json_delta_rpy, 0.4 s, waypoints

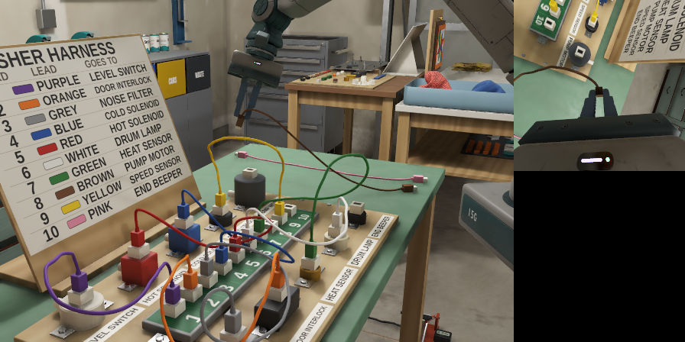R 597 -295 178, 31 27 -91, 95 -9 29, 13. Base. Camera 672 871 417, -9 -95 -30, -100 9 0

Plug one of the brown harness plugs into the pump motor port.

{"arm": {"position": {"x": -4.7, "y": 72.7, "z": -4.4}, "rotation": {"roll": 19.7, "pitch": 7.4, "yaw": -13.2}, "grip": 0.00}, "base": {"forward": 0.1, "left": 0.0, "turn_left": 0.0}}
